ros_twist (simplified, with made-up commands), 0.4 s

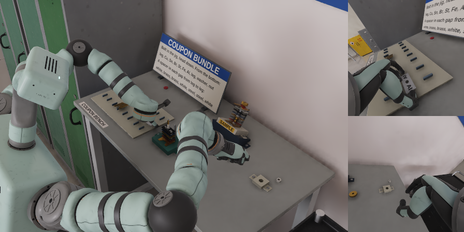R 571 -310 156, 29 24 -93, 65 -76 0, 11, tips 14 23 91, 14 56 92, 5 36 62. L 595 140 1, 42 2 -91, 4 -100 0, 33, tips 13 -8 93, 13 -71 93, 6 -36 62. Base. Camera -45 -854 937, 48 63 -61, 80 -60 0

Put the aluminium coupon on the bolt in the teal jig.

right_twist: {linear: {x: -0.001, y: 0.000, z: 0.000}, angular: {x: 0.00, y: 0.00, z: 0.00}}
right_gripper: {position: 0.011}
right_thumb: {thumb_x: 0.000, thumb_y: 0.000, thumb_z: 0.000}
right_index: {index_x: 0.000, index_y: 0.000, index_z: 0.000}
right_middle: {middle_x: 0.000, middle_y: 0.000, middle_z: 0.000}
left_twist: {linear: {x: 0.000, y: 0.000, z: -0.009}, angular: {x: 0.00, y: 0.00, z: 0.00}}
left_gripper: {position: 0.034}
left_thumb: {thumb_x: 0.000, thumb_y: 0.000, thumb_z: 0.000}
left_index: {index_x: 0.000, index_y: 0.000, index_z: 0.000}
left_middle: {middle_x: 0.000, middle_y: 0.000, middle_z: 0.000}
cmd_vel: {linear: {x: 0.000, y: 0.000}, angular: {z: 0.000}}
